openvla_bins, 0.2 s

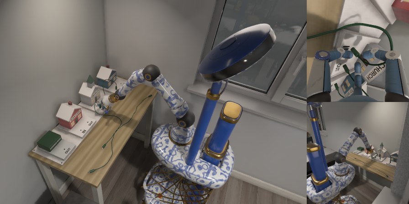R -384 23 1698, -67 29 69, -58 -77 -25, 27, tips 0 -21 133, 18 10 132, -19 11 132. Base. Camera 1277, 9 -72 -68

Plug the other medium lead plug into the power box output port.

138 125 116 128 128 128 55 128 128 128 127 127 129 129 127 128 128 128 128
